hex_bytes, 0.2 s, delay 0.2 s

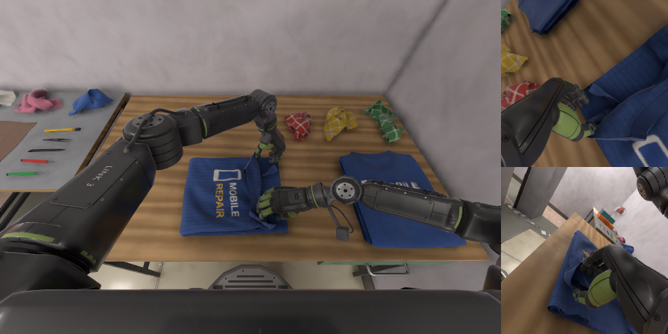R 60 554 207, -37 93 0, -93 -37 0, 37, tips 15 21 124, 21 73 125, 4 73 125, -13 73 121, -28 74 109. L 52 553 429, -39 92 0, -92 -39 0, 37, tips 15 -21 124, 21 -73 125, 4 -73 125, -12 -73 121, -28 -75 109. Base. Head 0 55. Camera 1381, 0 82 57, 100 0 0

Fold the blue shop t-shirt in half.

7FF7AA7E988F8068059EA80080080080080080080080080080080080080080080080A7AB7DA88D8027FF9E9800800800800800800800800800800800800800800800800800800800800
